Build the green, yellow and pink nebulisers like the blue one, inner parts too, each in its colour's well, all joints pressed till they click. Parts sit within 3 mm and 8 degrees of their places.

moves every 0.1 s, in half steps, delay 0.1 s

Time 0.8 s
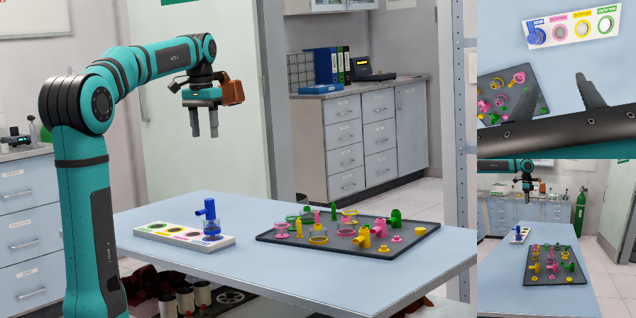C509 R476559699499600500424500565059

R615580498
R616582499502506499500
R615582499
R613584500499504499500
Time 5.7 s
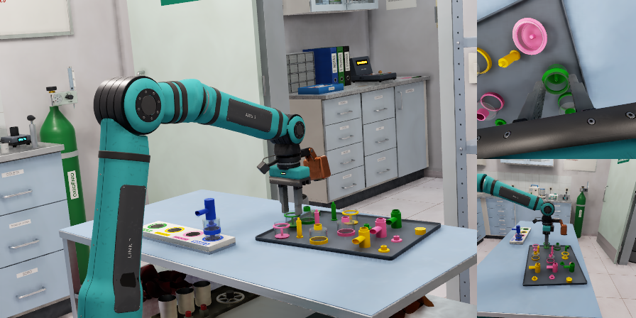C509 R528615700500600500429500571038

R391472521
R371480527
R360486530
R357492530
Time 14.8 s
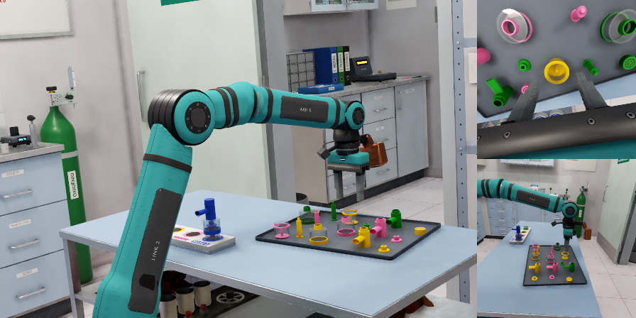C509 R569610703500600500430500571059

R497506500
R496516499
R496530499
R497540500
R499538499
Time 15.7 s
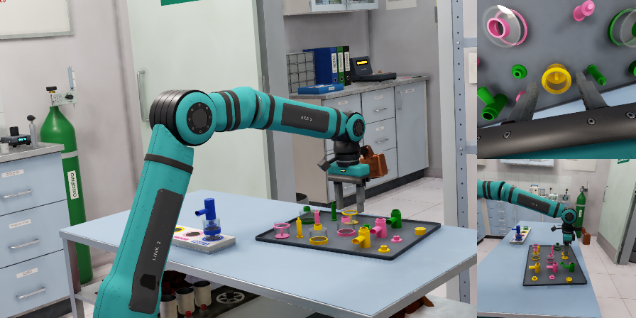C509 R569618703500600500430500571059

hold
hold
R499498499500500500475
hold
hold
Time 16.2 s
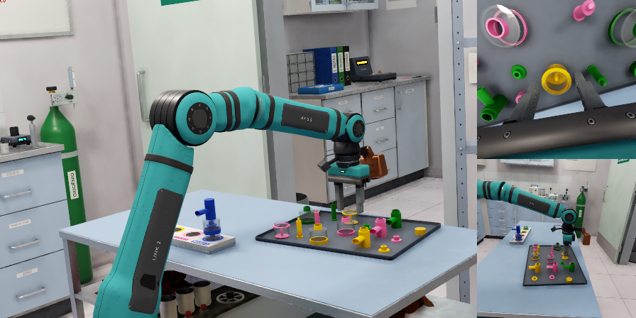C509 R569619703500600500430500571044

hold
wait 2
R497484500
R494466500
R483438500
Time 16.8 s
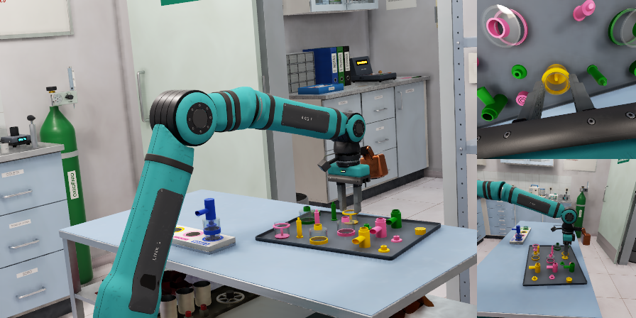C509 R569618703499600500430500571038

R466416500
R434410502
R400418502
R371440505
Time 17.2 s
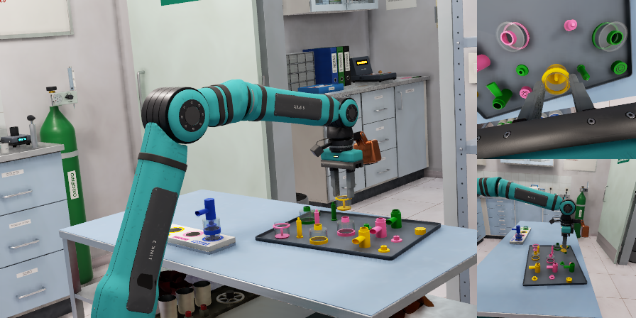C509 R563606703500600500430500571038

R356460503
R349480505500500500500
R347492503
R346502502
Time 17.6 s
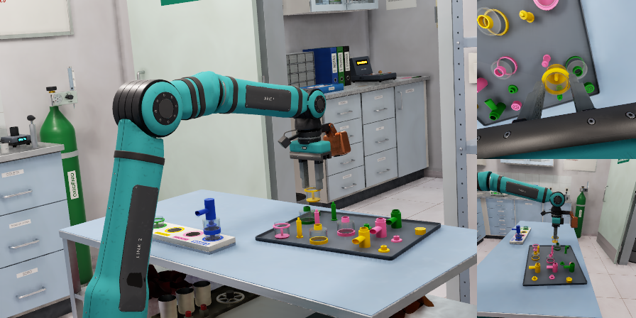C509 R541600704500600500429500571038

R346508502
R347512503
R347516503
R347516503
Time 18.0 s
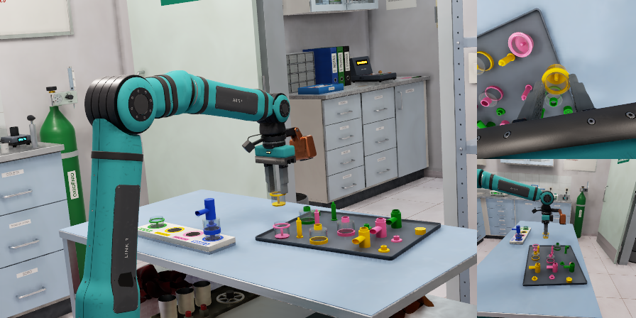C509 R517602704500600500430501571038

R347516503
R349514502
R349516502
R349516502
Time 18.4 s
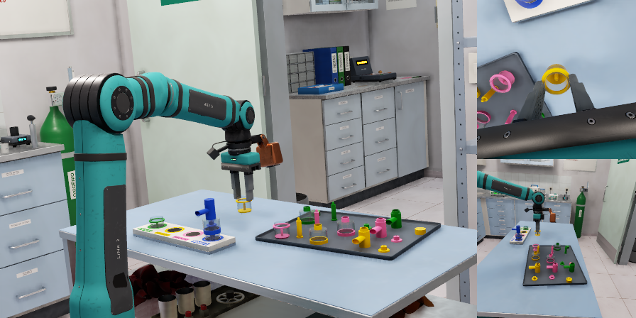C509 R493605705501600500430501571038

R346516502
R346516502
R349516502
R357514502
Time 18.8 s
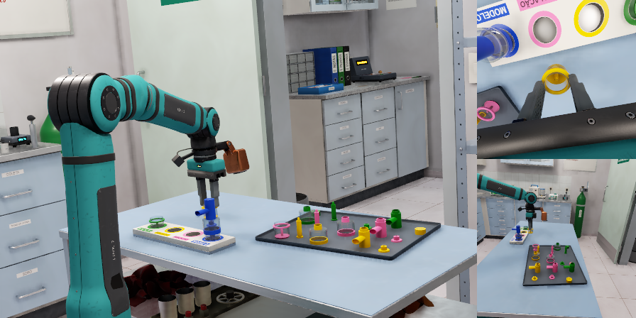C509 R469608706501600500430501571038

R368514502
R397508502
R426506500
R458502500
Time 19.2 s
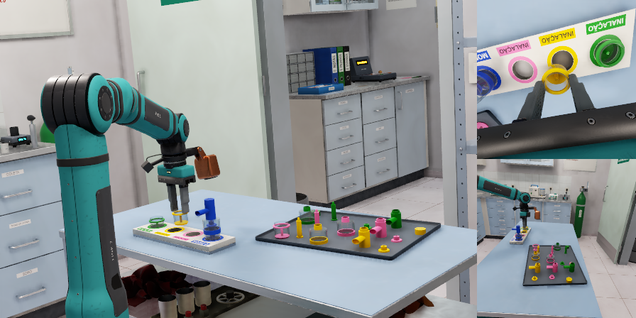C509 R449610706501600500429501571038

hold
hold
hold
hold
hold
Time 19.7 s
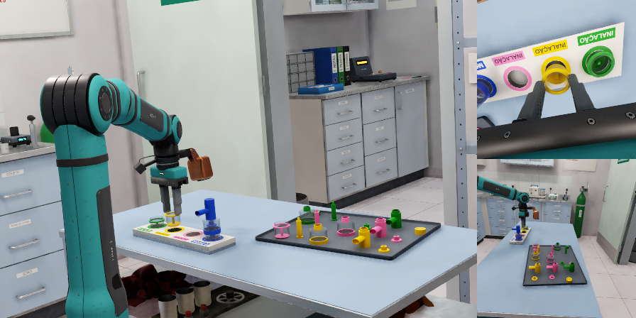C509 R445611706500600500430500571038

R500498497
R501498496
hold
R501498496
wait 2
R501506499
R503516497500498500500
R501526499500486500500
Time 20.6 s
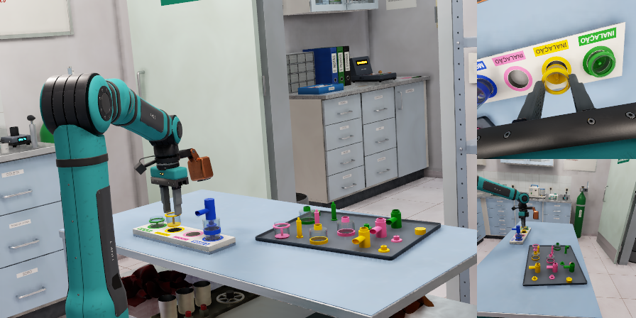C509 R445611706500600500430500571038

R500530497500472500500
R500530497500464500500
R500526497500462500500
R500516497500472500500
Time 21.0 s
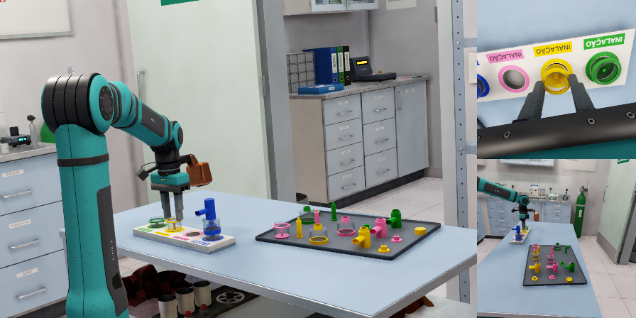C509 R446616706500600500422500562038

hold
hold
hold
R501500497500498500500
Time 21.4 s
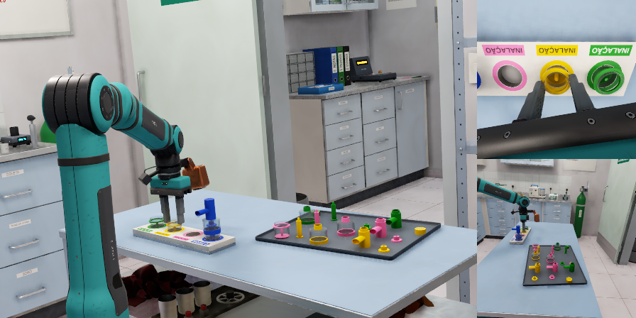C509 R446618706500600500415500553038

hold
hold
hold
R501500497500500500513
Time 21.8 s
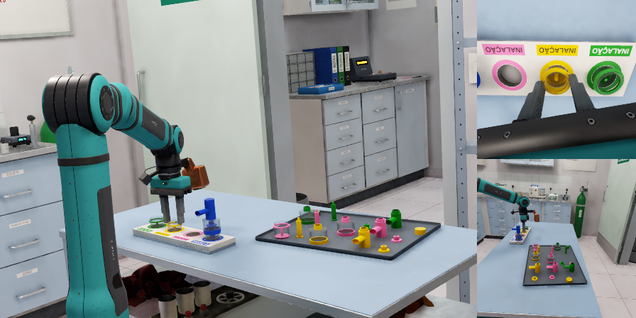C509 R446618706500600500414500552038

hold
hold
hold
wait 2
R499484498
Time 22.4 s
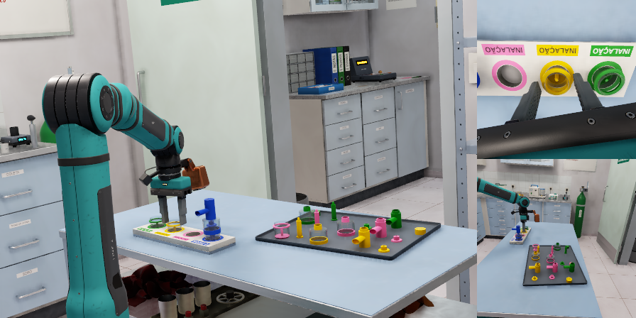C509 R446618706500600500414500552051

R502470496
R522448489502502499500
R546436484502504499508
R582438473500508500500
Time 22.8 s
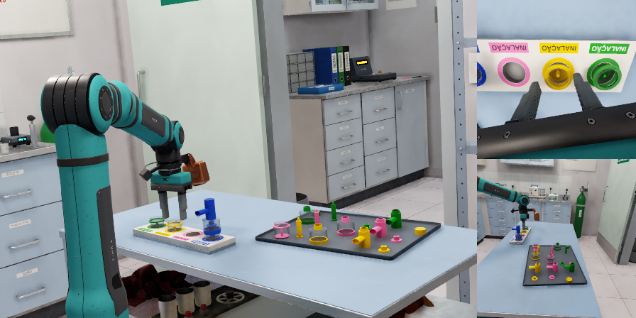C509 R447613706500600500415500552051

R610452465500514500500
R630470458500518500500
R639484454500520500500
R642496452499520498500
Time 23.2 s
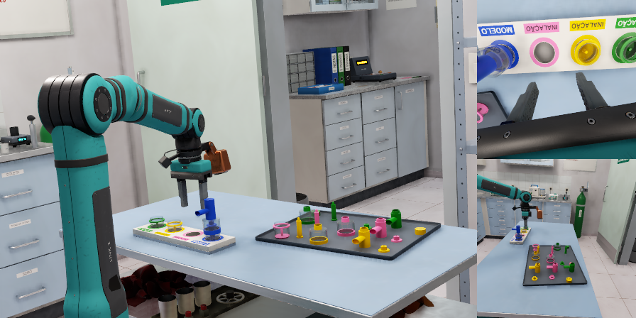C509 R464606701500600500419500558059

R643502451499520498500
R644508453499520498500
R644510454500520497500
R645512453500520497500
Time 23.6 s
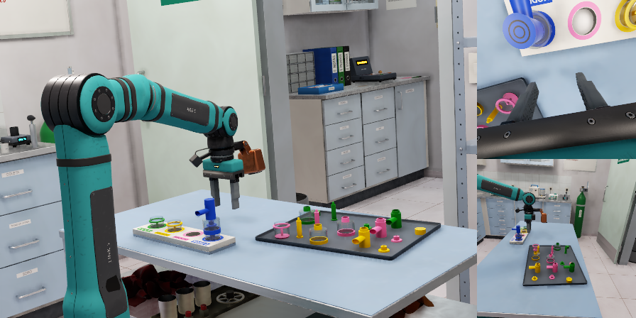C509 R486607694499600500426500567059

R642512453500520497500
R635512455499518499500
R622510460499514499500
R599508469499510499500
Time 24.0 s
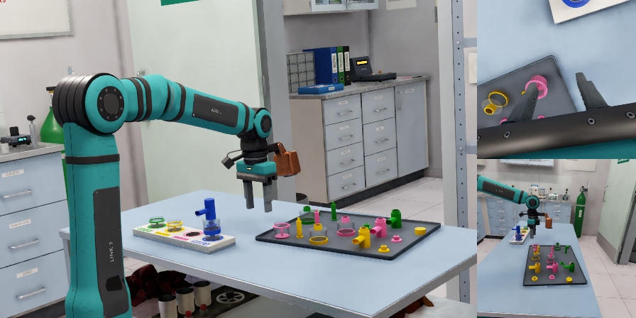C509 R508609687500600500433500574059

R571504477
R541504486
hold
R505498497501500498500
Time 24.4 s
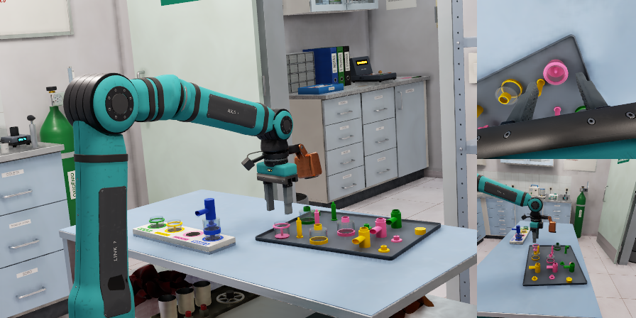C509 R520610683500600500436500577059

hold
hold
R498498499
hold
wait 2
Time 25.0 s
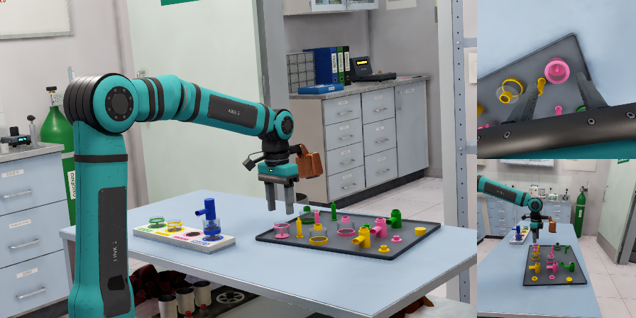C509 R520610683500600500436500577059

R497498500
hold
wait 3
R498506499
R498516499
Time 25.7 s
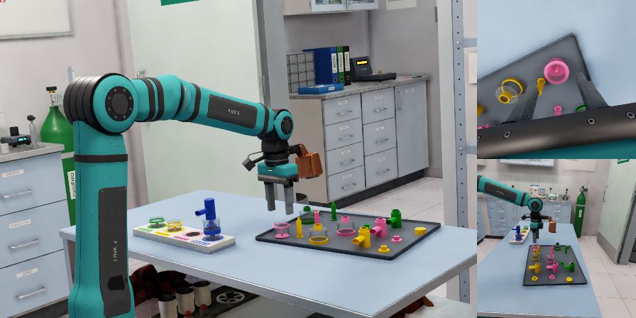C509 R520610683500600500436500577059

R498532499
R498542499
R498540499
R498530499
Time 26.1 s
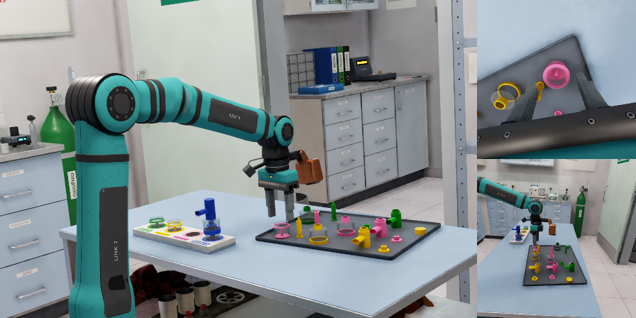C509 R520615683500600500436500577059

R500518497
hold
hold
hold
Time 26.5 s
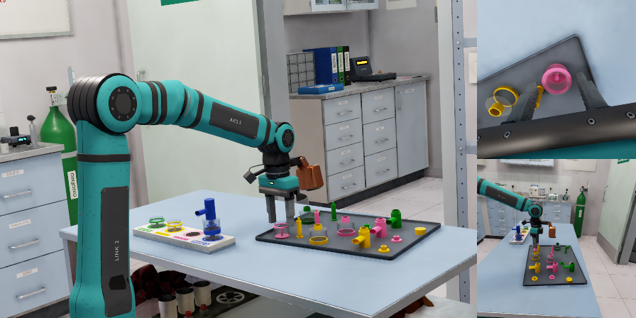C509 R520619683500600500436500577059

hold
R498498499500500500475
hold
hold
hold
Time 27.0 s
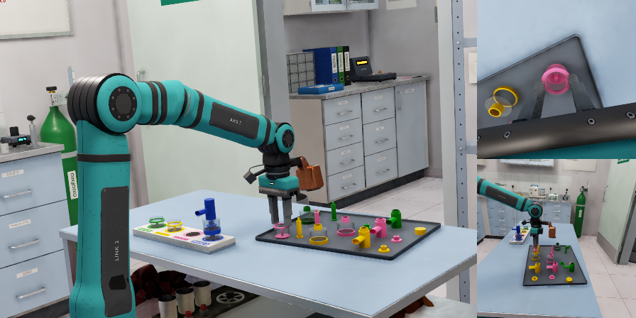C509 R520619683500600500436500577038

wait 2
R498486499
R496474502
R481462513
R463460529
R432464547500498500500
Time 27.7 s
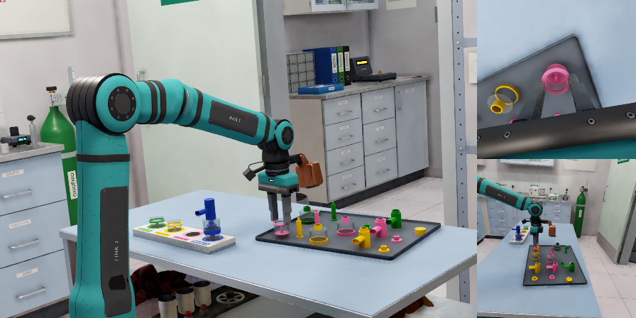C509 R519616684500600500436500577038

R406472559500496500500
R383480561500494500500
R368488556500494500500
R358492541502492501500
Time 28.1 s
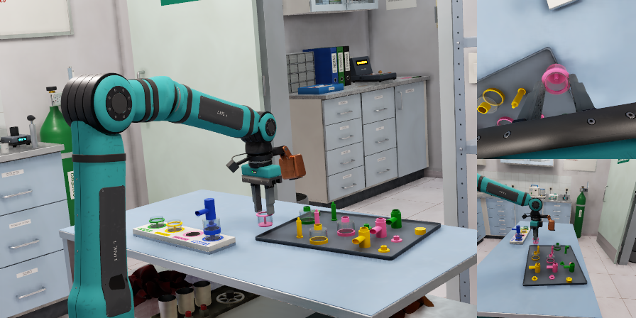C509 R507611692501600500434501575038

R354496526
R353496508500494503500
R352498492500494503500
R362498478500494503500
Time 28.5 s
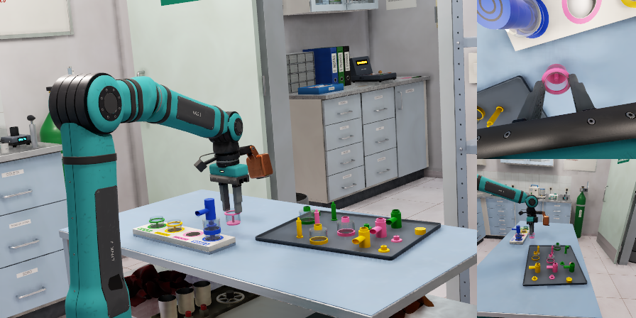C509 R485611698501600500432501573038

R376498468501494501500
R403498468
R432498472
R460498483
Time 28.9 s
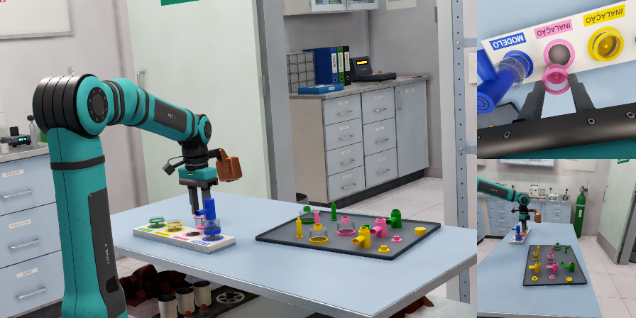C509 R465611694501600500430500571038

R482498490
hold
hold
hold
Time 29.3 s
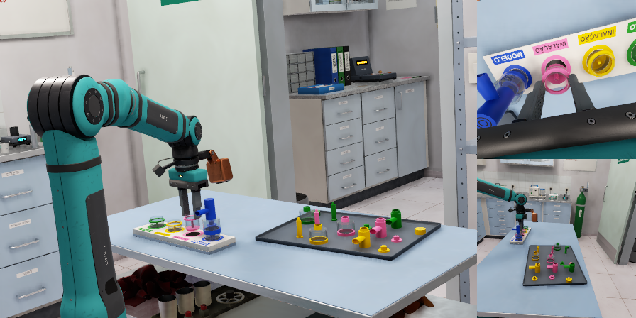C509 R460611692500600500429500571038

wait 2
R499506499
R499516499500502500500
R499526499500514500500
R500532497500526500500
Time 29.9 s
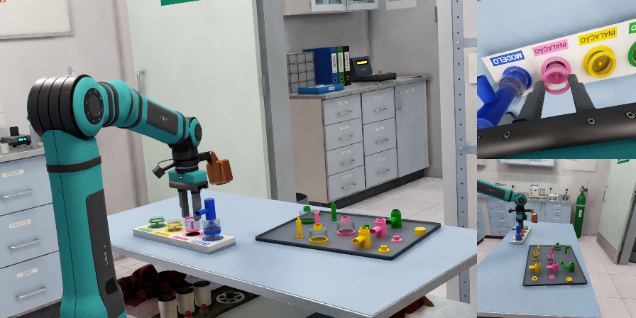C509 R460612692500600500430500571038

R500530497500536500500
R500526497500538500500
R498516499500530500500
hold
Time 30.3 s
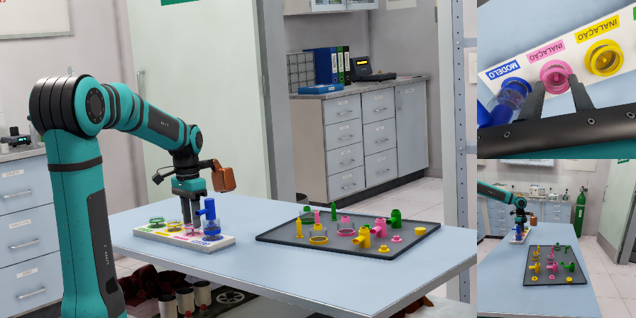C509 R460617692500600500444500583038

hold
R501500498
hold
hold
R501500498500500500513
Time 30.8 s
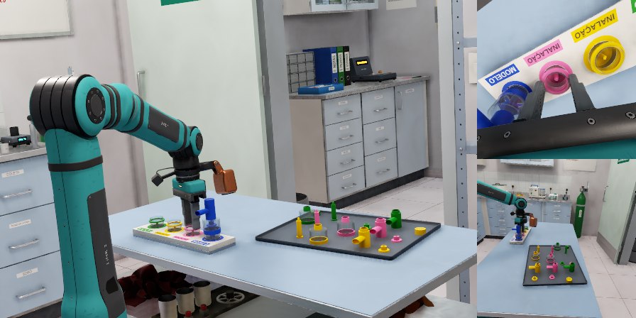C509 R460618692500600500448500586038

hold
hold
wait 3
R498486499
R500474500
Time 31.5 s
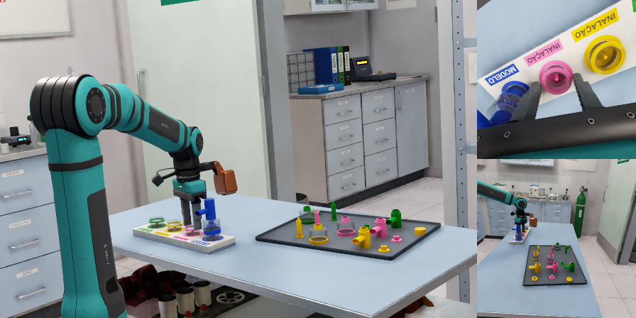C509 R460618692500600500448500586051

R507460504
R522456511
R549460527500498500500
R575468543500494500482
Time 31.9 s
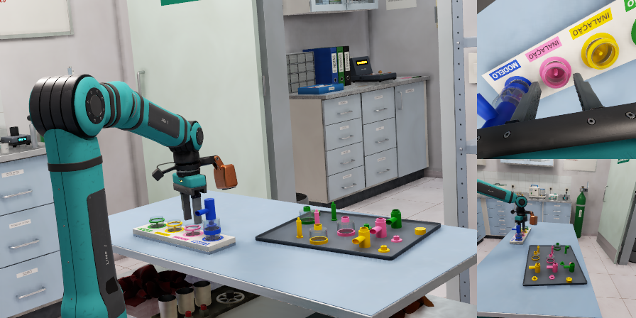C509 R461613693500600500448500586051

R598478557500492500500
R615486562500490500500
R625492561501490498500
R630494557501490498500
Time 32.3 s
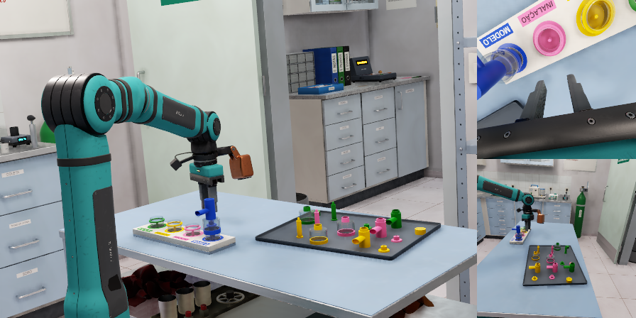C509 R474609701500600500445500584033

R635496550501490498500
R636498546500490500500
R638500540500490500500
R639500533500488500500
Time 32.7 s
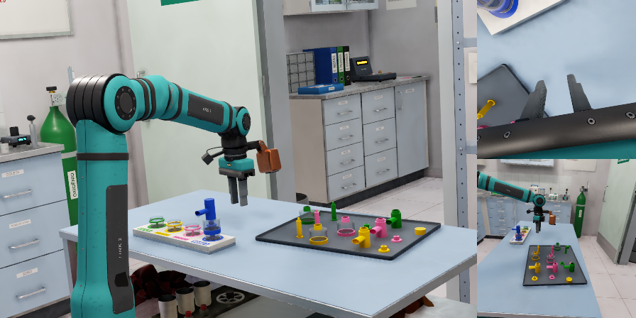C509 R495609710500600500441500580033

R641500527501488498500
R644500522501488498500
R642500516500490497500
R643500511500490497500
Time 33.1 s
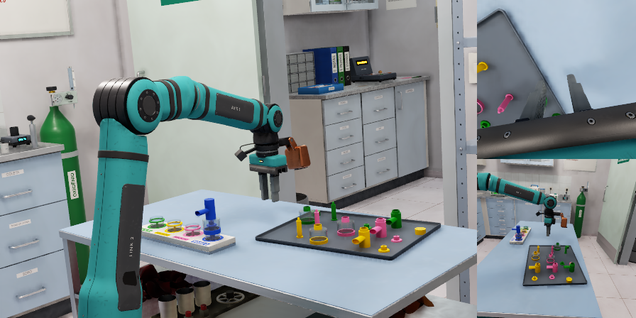C509 R517609715499600500436500576033

R643500503498490499500
R642500498500490500500
R634502493500492500500
R621500491501494499500
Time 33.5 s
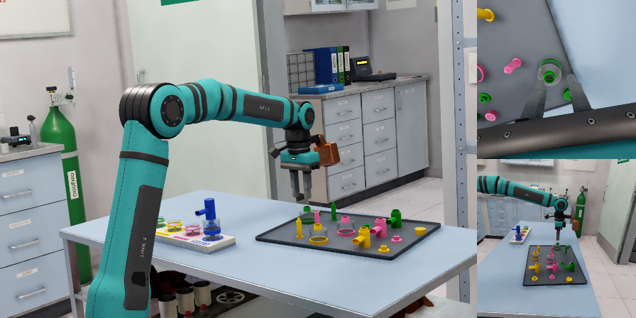C509 R540610717500600499431500573033

R593500490
R568498491
R537498494
hold
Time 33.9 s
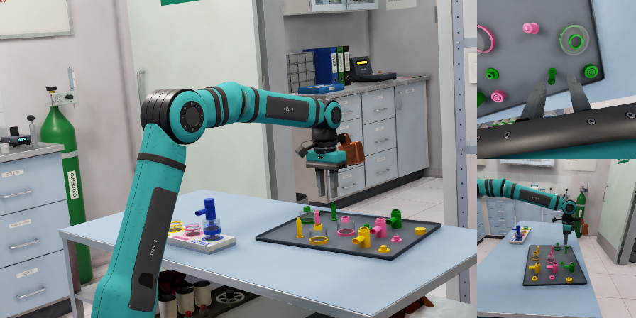C509 R557610715500600500430500571033

R504498499
hold
hold
R499506499
R499516499
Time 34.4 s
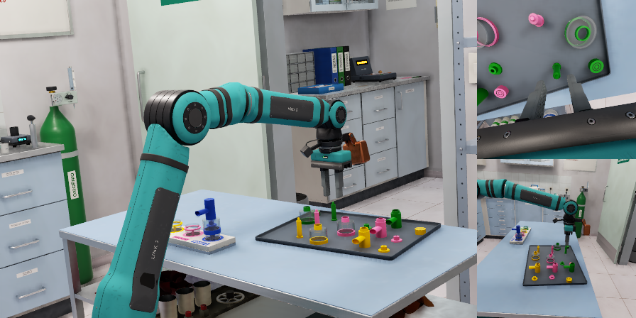C509 R559610715500600500429500571033

R499528499
R499536499
R499534499
R499528499
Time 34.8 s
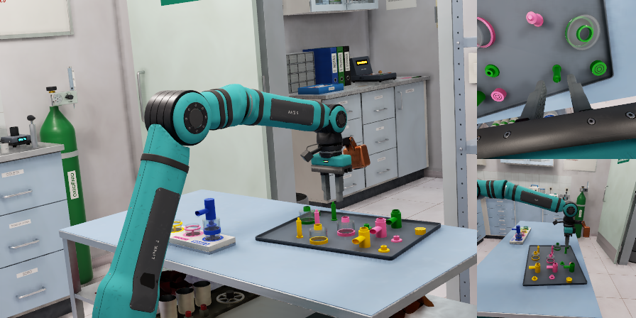C509 R559614715500600500430500571033

hold
hold
hold
hold
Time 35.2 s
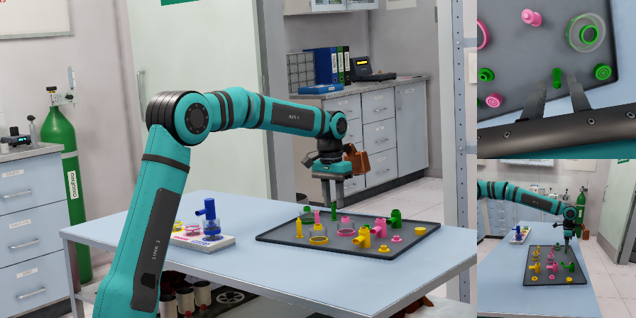C509 R559618715500600500430500571033

R497498500500498500475
hold
hold
R499498499500500500500
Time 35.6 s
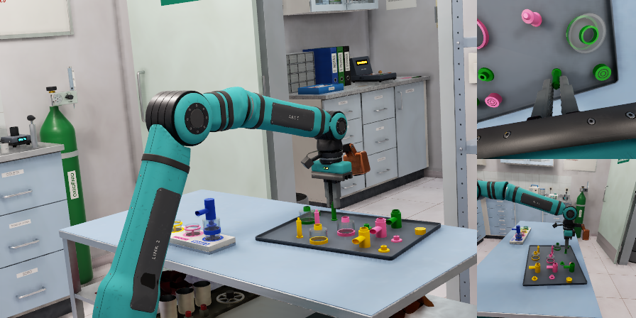C509 R559618715500600500429500570012

hold
R499498499500500500496
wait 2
R499484499
R497470500
R490446501
R476428507
R446424517
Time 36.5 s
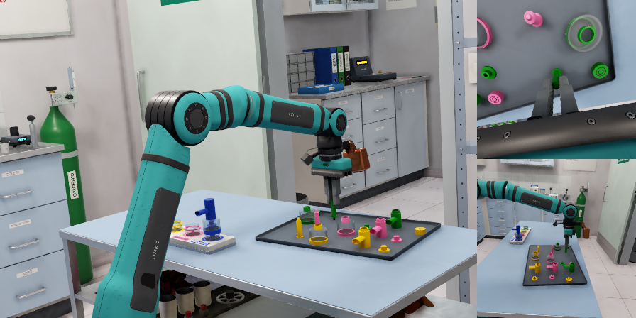C509 R559614715500600500429500570012

R414430526
R384448533
R367462536
R360478535
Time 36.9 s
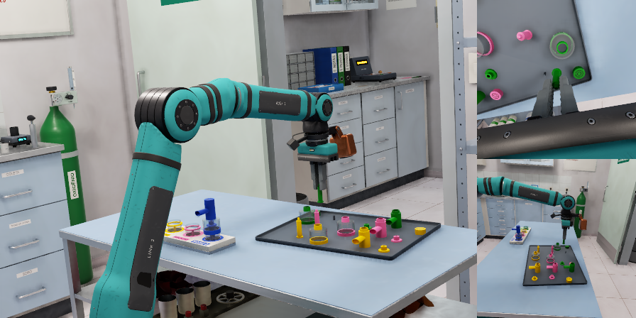C509 R548604719500600500429500570012

R357486532
R356494528
R354496523
R353498519
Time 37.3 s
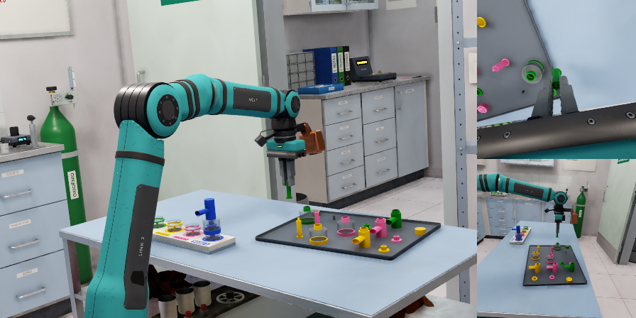C509 R526601724501600500429501570012

R351500515
R353500511
R353502508
R353502502
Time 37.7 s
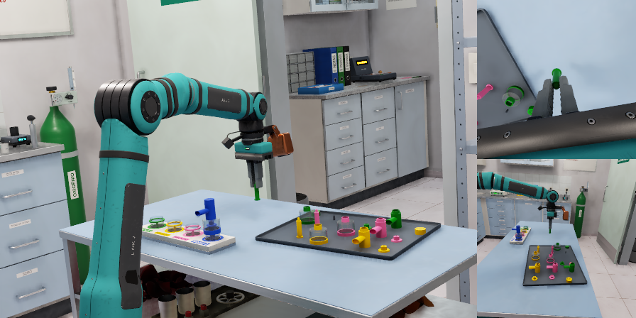C509 R503601727501600500429501570012

R353502499
R353502494
R353500488
R353500485
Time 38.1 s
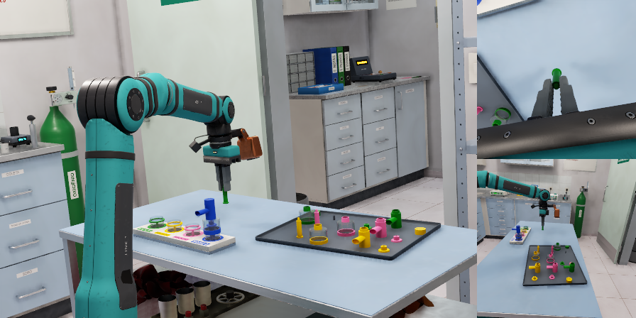C509 R479602728501600500429501570012

R354500481
R354502478
R357502475
R364502471
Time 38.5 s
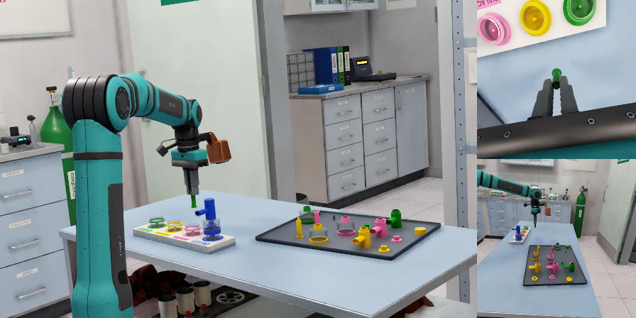C509 R456603726501600500429501570012

R378500471
R405500476
R434498481
R462498487
